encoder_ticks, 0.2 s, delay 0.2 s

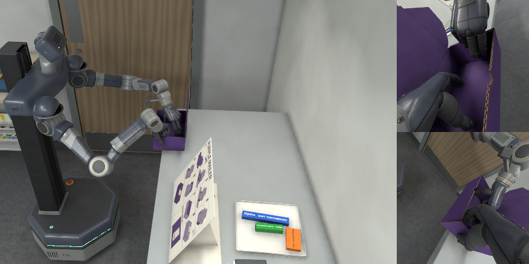R joints 25 65 -43 78 70 -95 -62, 563 -112 844, 28 -8 -96, -2 100 -9, 17, tips 15 35 123, 23 68 125, 6 67 125, -10 42 58, -22 41 53. L joints 23 72 -64 73 69 -71 -7, 598 35 816, 1 -1 -100, -65 76 -1, 86, tips 15 5 124, 23 -96 125, 6 -97 124, -10 -40 65, -21 -39 58. Torso joints 399. Base. Camera 711 -1566 2001, 2 80 -60, 100 1 4
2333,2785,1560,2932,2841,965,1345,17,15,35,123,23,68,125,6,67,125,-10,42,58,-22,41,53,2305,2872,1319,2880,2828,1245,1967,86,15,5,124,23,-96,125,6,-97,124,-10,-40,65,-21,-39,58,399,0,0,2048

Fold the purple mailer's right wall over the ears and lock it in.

2349,2763,1594,2927,2876,976,1321,0,18,61,112,22,54,121,6,47,118,-10,43,57,-22,41,52,2306,2859,1311,2875,2825,1249,1961,83,15,3,124,23,-96,125,6,-96,125,-10,-40,65,-21,-39,58,399,0,0,2048
